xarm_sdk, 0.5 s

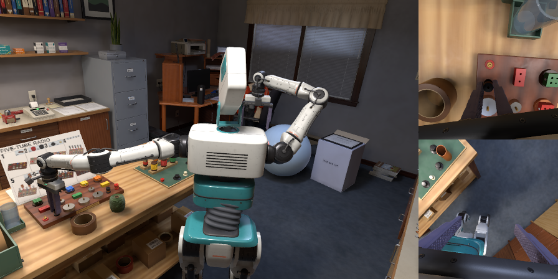R 341 -149 407, 0 0 -100, 0 -100 0, 128. L -38 775 56, 0 1 -100, 41 91 1, 23. Base. Camera -1086 44 884, 93 3 -37, 5 -100 5
right.set_servo_cartesian([341.2, -149.3, 406.5, 180.0, 0.0, 0.0])
right.set_gripper_position(850)
left.set_servo_cartesian([-38.0, 774.9, 55.5, 179.7, 0.0, 155.7])
left.set_gripper_position(150)
base.move(0.0, 0.0, 0.0)

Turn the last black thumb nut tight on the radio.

right.set_servo_cartesian([341.3, -149.9, 406.2, 180.0, 0.0, 0.0])
left.set_servo_cartesian([-38.0, 774.1, 56.0, 180.0, 0.0, 117.1])
left.set_gripper_position(115)
base.move(0.0, -0.1, 0.0)
